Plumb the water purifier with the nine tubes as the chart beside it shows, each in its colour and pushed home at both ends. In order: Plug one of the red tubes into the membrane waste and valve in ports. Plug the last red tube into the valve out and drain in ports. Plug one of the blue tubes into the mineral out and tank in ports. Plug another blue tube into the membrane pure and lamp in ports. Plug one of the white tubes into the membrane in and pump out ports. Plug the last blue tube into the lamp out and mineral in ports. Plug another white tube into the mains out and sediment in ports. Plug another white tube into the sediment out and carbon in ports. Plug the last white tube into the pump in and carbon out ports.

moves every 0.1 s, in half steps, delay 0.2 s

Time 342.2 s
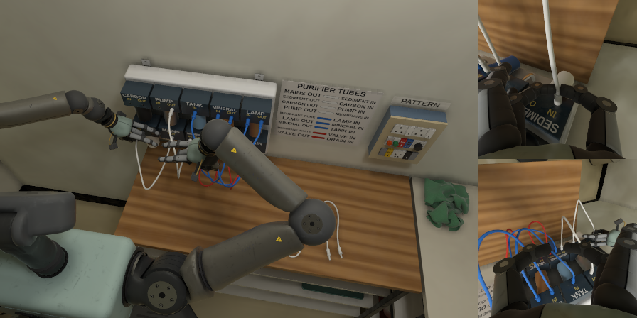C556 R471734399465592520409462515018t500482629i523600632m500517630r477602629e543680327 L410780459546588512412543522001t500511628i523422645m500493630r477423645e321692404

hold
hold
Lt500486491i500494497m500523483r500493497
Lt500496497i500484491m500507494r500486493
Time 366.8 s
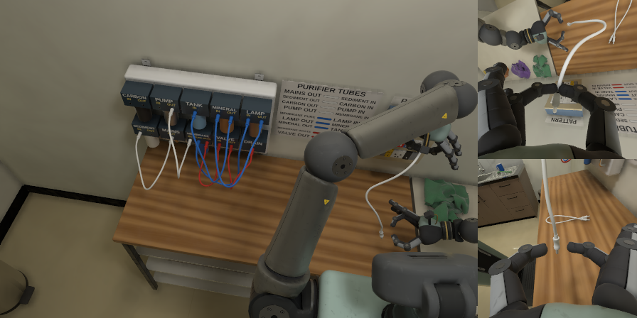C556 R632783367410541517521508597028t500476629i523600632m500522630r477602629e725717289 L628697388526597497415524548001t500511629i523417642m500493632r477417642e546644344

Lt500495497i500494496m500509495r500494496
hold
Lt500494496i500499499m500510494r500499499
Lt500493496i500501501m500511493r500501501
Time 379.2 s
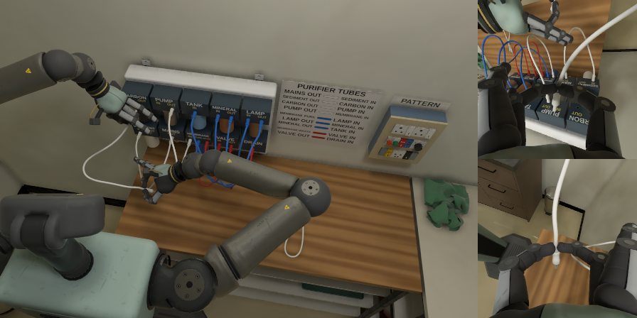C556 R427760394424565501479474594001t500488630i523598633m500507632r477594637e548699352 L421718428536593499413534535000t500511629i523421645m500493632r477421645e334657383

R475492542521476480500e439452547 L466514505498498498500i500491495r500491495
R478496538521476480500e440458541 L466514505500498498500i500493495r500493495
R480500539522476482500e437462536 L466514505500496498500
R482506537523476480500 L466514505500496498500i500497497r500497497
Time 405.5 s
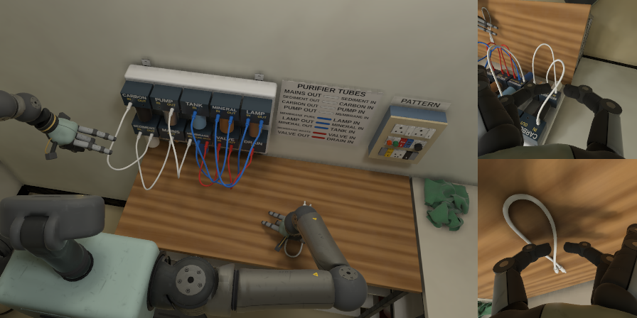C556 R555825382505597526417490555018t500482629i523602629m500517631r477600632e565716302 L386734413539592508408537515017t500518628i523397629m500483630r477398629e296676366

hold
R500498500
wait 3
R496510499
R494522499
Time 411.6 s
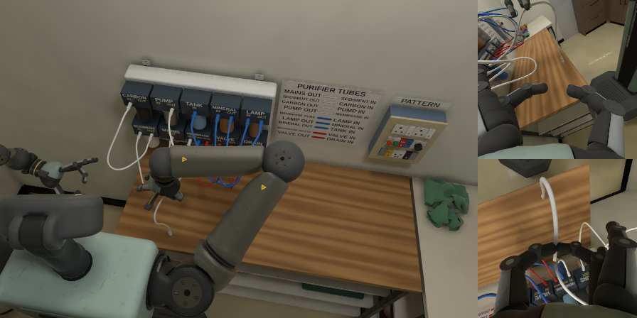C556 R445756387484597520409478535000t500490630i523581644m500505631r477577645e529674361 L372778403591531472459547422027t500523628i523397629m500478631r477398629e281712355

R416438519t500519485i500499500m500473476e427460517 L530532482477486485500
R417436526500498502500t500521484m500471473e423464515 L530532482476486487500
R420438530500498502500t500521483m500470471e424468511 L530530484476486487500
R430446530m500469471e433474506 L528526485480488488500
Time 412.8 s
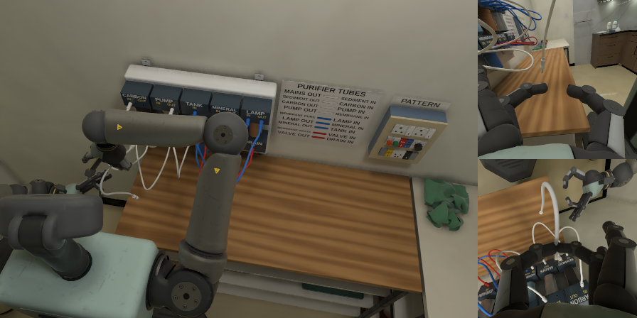C556 R410731398481596518408476532000t500490630i523576646m500505631r477575646e497658368 L383791397598505483482524405027t500523628i523397629m500478631r477398629e284724360

Rt500511492i500503499
Rr500503499 L503498496
R505498495i500503499
R507498495 L503498496
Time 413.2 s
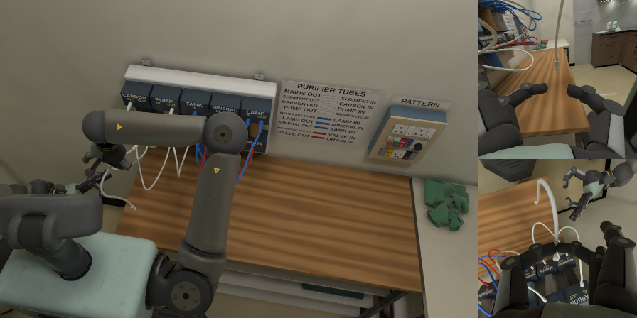C556 R410731398481596518408476532000t500490630i523575646m500505631r477575646e497658368 L383791397598505483482524405027t500523628i523397629m500478631r477398629e284724360

hold
hold
hold
hold
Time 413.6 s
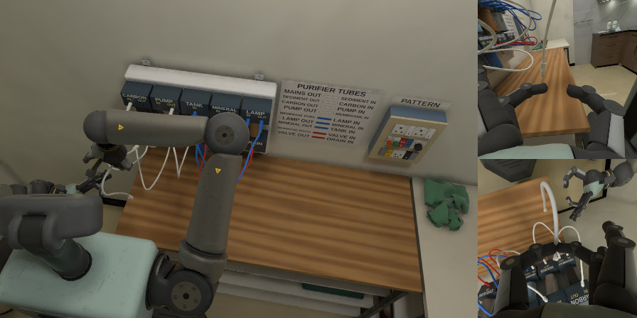C556 R411731398481596518409475532000t500490630i523577646m500505631r477577646e498658368 L383791397598505483482524405027t500523628i523397629m500478631r477398629e284724360

hold
hold
hold
hold
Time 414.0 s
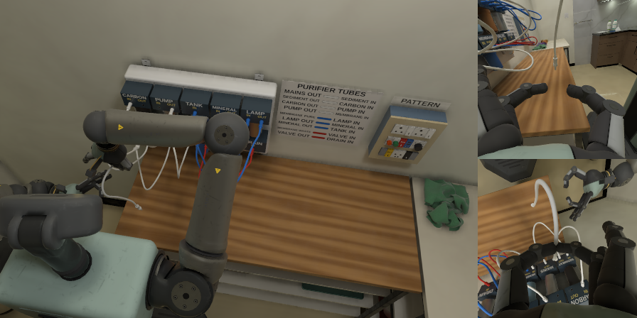C556 R411731398481596518408476532000t500490630i523577646m500505631r477577646e498658368 L383791397598505483482524405027t500523628i523397629m500478631r477398629e284724360

hold
hold
hold
hold
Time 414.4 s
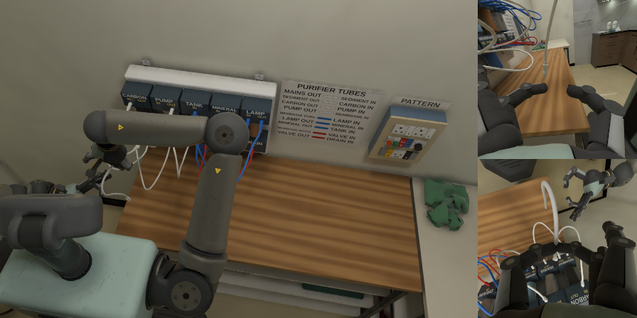C556 R411731398481596518408476532000t500490630i523577646m500505631r477577646e498658368 L383791397598505483482524405027t500523628i523397629m500478631r477398629e284724360

hold
hold
hold
hold
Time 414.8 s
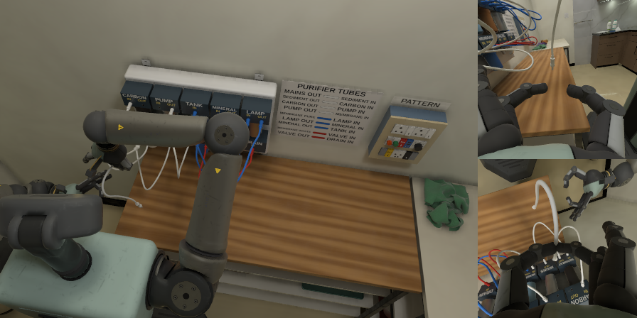C556 R411731398481596518408476532000t500490630i523577646m500505631r477577646e498658368 L383791397598505483482524405027t500523628i523397629m500478631r477398629e284724360

hold
hold
hold
hold
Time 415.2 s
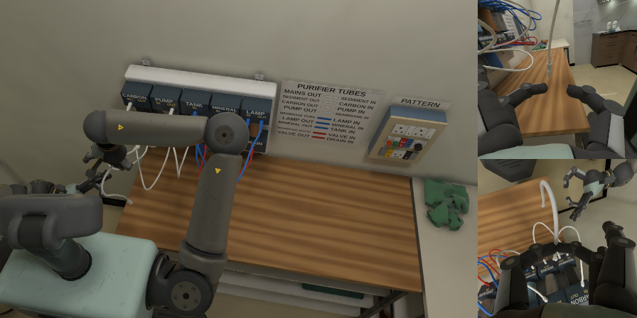C556 R411731398481596518408476532000t500490630i523577646m500505631r477577646e498658368 L383791397598505483482524405027t500523628i523397629m500478631r477398629e284724360

hold
hold
hold
hold
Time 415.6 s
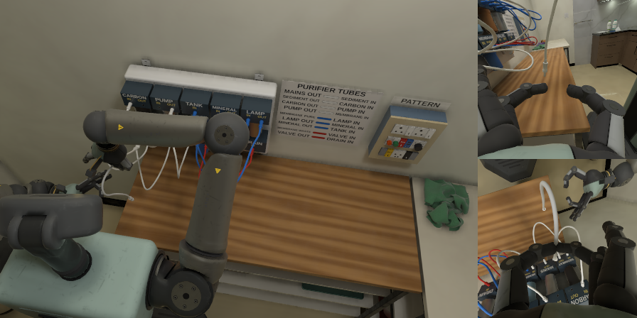C556 R411731398481596518408476532000t500490630i523577646m500505631r477577646e498658368 L383791397598505483482524405027t500523628i523397629m500478631r477398629e284724360

hold
hold
hold
hold
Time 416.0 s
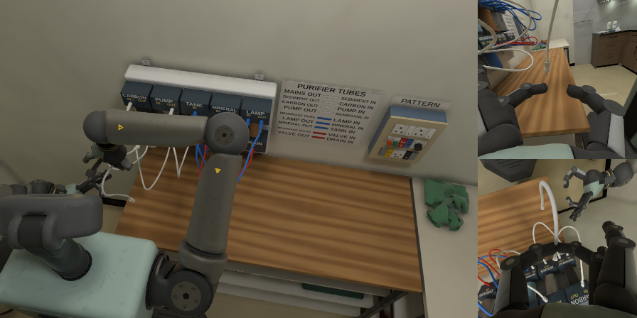C556 R411731398481596518408476532000t500490630i523577646m500505631r477577646e498658368 L383791397598505483482524405027t500523628i523397629m500478631r477398629e284724360

hold
hold
hold
hold
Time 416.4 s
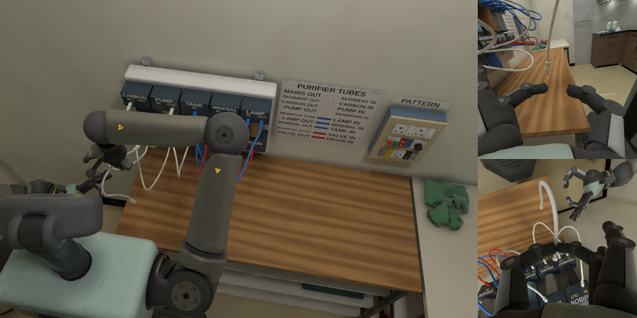C556 R411731398481596518408476532000t500490630i523577646m500505631r477577646e498658368 L383791397598505483482524405027t500523628i523397629m500478631r477398629e284724360

hold
hold
hold
hold
hold
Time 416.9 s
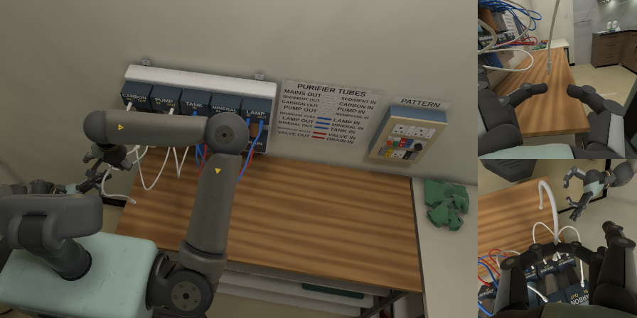C556 R411731398481596518408476532000t500490630i523577646m500505631r477577646e498658368 L383791397598505483482524405027t500523628i523397629m500478631r477398629e284724360

L515498497500492498500
L527496496499484494500
L537496491498476491500
L542496493498470491500
L546496493498470491500
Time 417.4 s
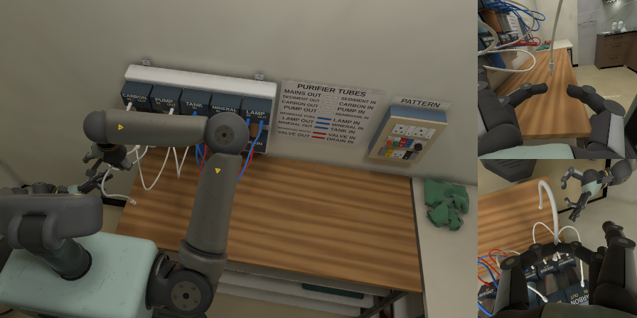C556 R411731398481596518408476532000t500490630i523577646m500505631r477577646e498658368 L386791397599503489488524404027t500523628i523397629m500478631r477398629e284725359

L548496494500470492500
L546498493498468491500
L544498493498468491500
L536498493499476494500
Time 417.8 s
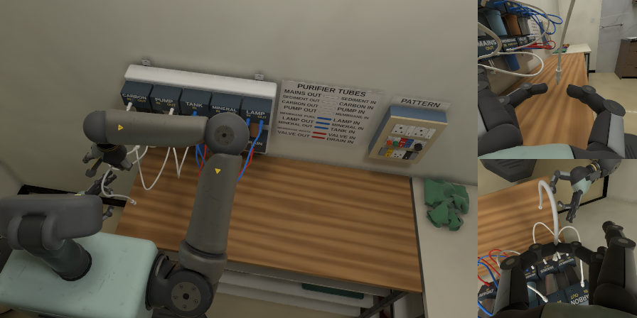C556 R411731398481596518408476532000t500490630i523577646m500505631r477577646e498658368 L396790397599496510511523403027t500523628i523397629m500478631r477398629e285730358

L524496495499484496500
L513498497
L507498497500496500500
hold
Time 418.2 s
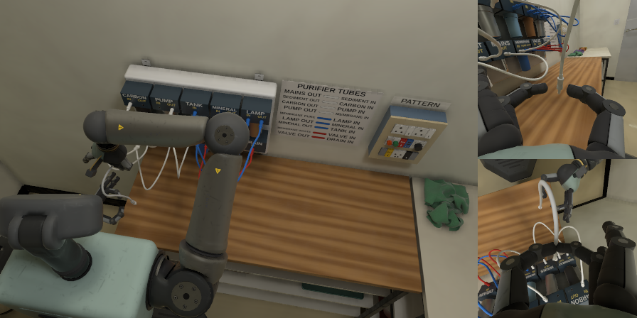C556 R411731398481596518408476532000t500490630i523577646m500505631r477577646e497658368 L403790396596492528530521407027t500523628i523397629m500478631r477398629e288737360

hold
hold
L521496498500502500500
L541494500
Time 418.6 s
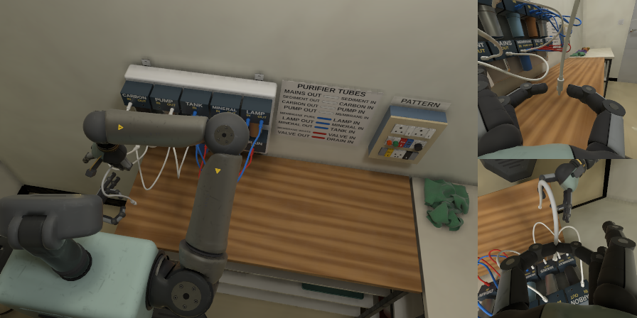C556 R411731398481596518408476532000t500490630i523577646m500505631r477577646e497658368 L404790396595492530531521407027t500523628i523397629m500478631r477398629e288737360

L544494505
L534494505500500502500t500499500m500502500
L522496505t500497500i500501501m500503499r500500501
L512496501t500495499i500503503m500506498r500502502
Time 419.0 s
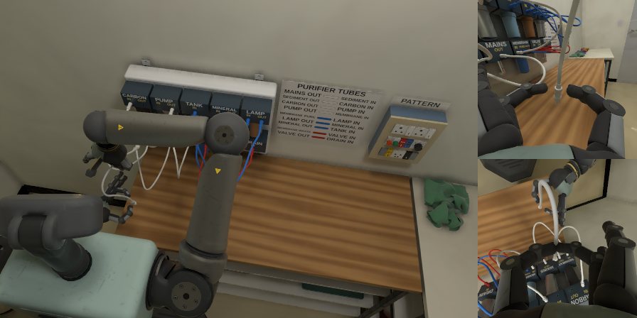C556 R411731398481596518408476532000t500490630i523577646m500505631r477577646e497658368 L411789397595492529530521407027t500523628i523397629m500478631r477398629e291740363

L506498499t500499501i500500501m500501500r500500501
Lt500501501m500499501
Li500499499
Lt500499500m500501500
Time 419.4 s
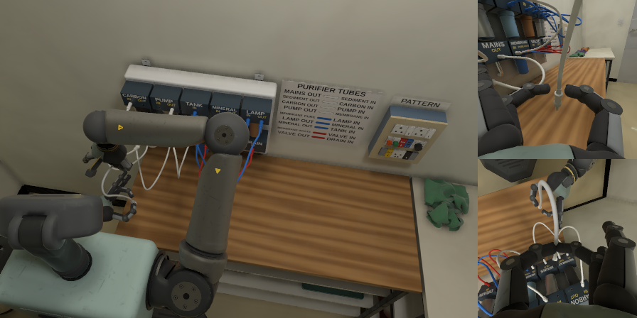C556 R411731398481596518408476532000t500490630i523577646m500505631r477577646e497658368 L413789398595492529530521407021t500520628i523398629m500482630r477398630e292741365

Lt500495500m500505500
hold
Lt500495500m500505500
Lm500505500
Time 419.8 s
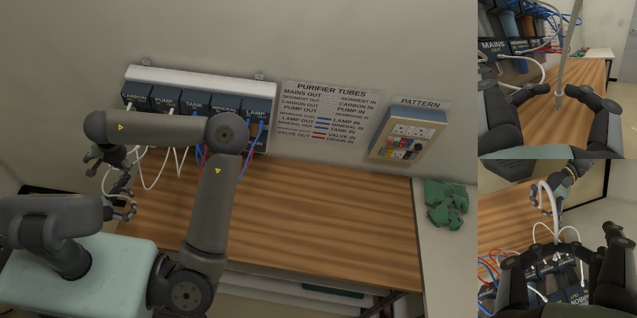C556 R411731398481596518408476532000t500490630i523577646m500505631r477577646e497658368 L413789398595492529530521407018t500519629i523400631m500483630r477398629e292741365

Lt500497500m500505500
Lt500497500m500505500
Lt500496499m500505500
Lt500498498i500498498m500504498
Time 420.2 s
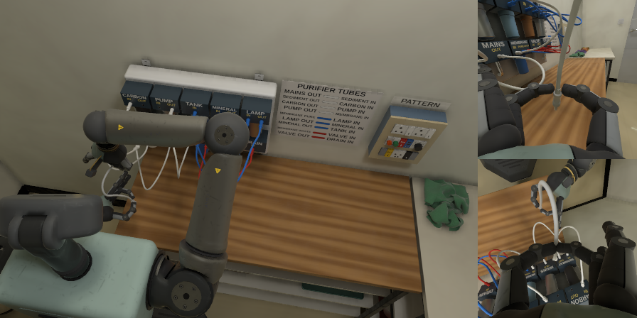C556 R411731398481596518408476532000t500490630i523577646m500505631r477577646e497658368 L413789398595492529530521407009t500515629i523400631m500489631r477398629e292741365

Lt500492495i500501501m500513492r500505504
Lt500490494i500505504m500515490r500506505
Lt500491495i500507505r500506505
Li500507505r500506505
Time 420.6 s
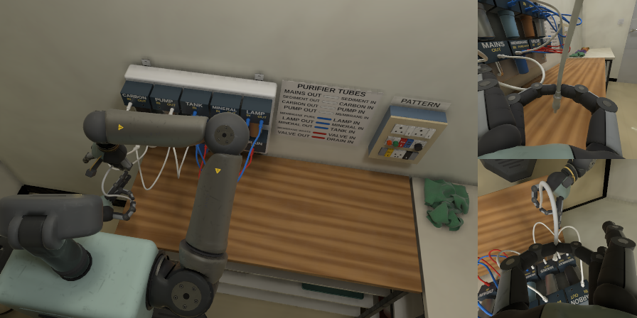C556 R411731398481596518408476532000t500490630i523577646m500505631r477577646e497658368 L413789398595492529530521407001t500512628i523401633m500493629r477400631e292741365

Li500507505r500506505
Li500507504r500507505
Li500507504m500514492r500507504
Li500505503r500504503
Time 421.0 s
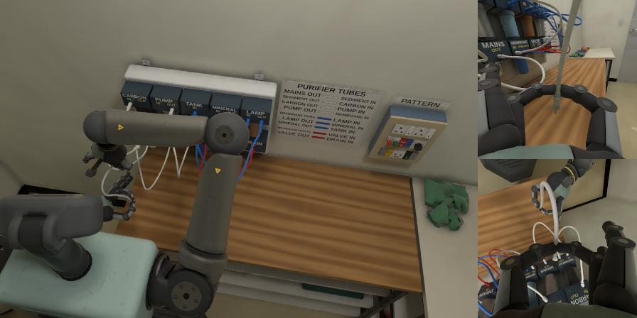C556 R411731398481596518408476532000t500490630i523577646m500505631r477577646e497658368 L413789398595492529530521407001t500511627i523410639m500493629r477407637e292741365

Li500506503r500505503
Lr500505503
Lr500502501
Li500504502r500501501
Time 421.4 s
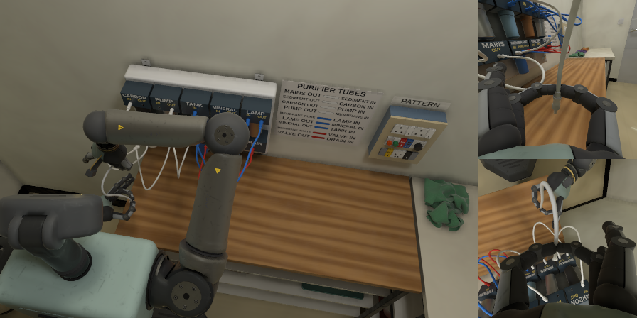C556 R411731398481596518408476532000t500490630i523577646m500505631r477577646e497658368 L413789398595492529530521407001t500511627i523417643m500493629r477414641e292741365

Lr500502501
Lr500501500
Lr500498499
Lr500500499
Lt500492496r500502501
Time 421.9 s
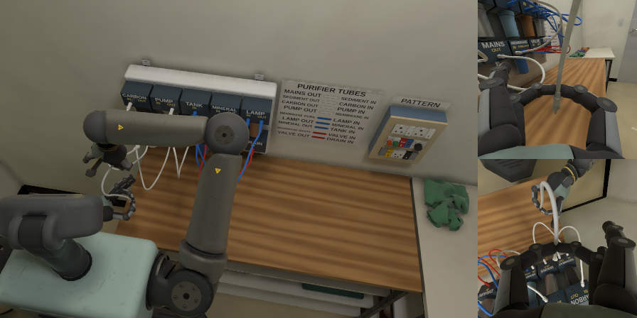C556 R411731398481596518408476532000t500490630i523577646m500505631r477577646e497658368 L413789398595492529530521407001t500511627i523422645m500493629r477417643e292741365

Lt500495498i500494497m500508495r500498498
Lt500502500i500484490m500498499r500488492
Lt500507501i500483489m500491501r500487491
Lt500507502i500487491m500490502r500487491
Lt500506502i500490493r500490492
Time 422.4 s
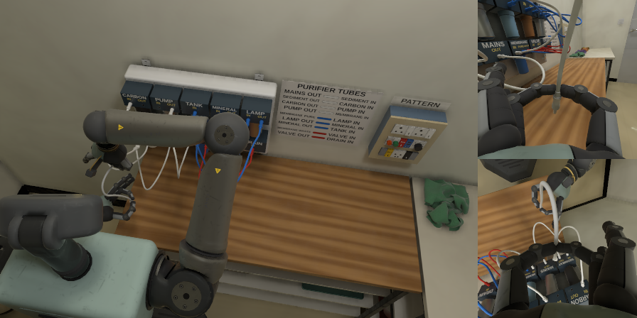C556 R411731398481596518408476532000t500490630i523577646m500505631r477577646e497658368 L413789398595492529530521407003t500512628i523413640m500491629r477410639e292741365

Lt500503501
Li500495496m500499500
Li500497497
hold
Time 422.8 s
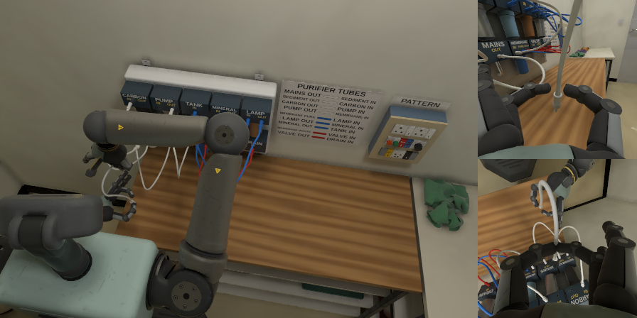C556 R411731398481596518408476532000t500490630i523577646m500505631r477577646e497658368 L413789398595492529530521407018t500518629i523400631m500483631r477399630e292741365

hold
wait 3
L501498496
L499498496
L497498495
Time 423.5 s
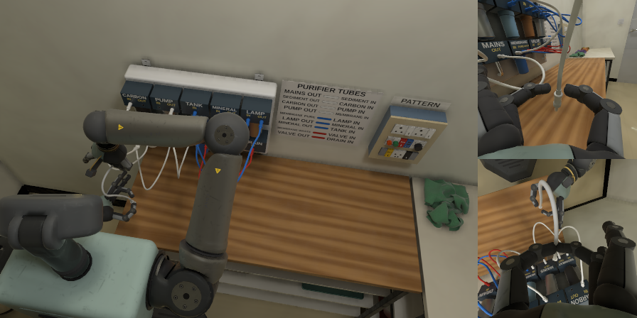C556 R411731398481596518408476532000t500490630i523577646m500505631r477577646e497658368 L413789398595492529530521407018t500519629i523398629m500483631r477398629e292741365

hold
hold
Lt500498500m500502500
Lt500495500m500505500
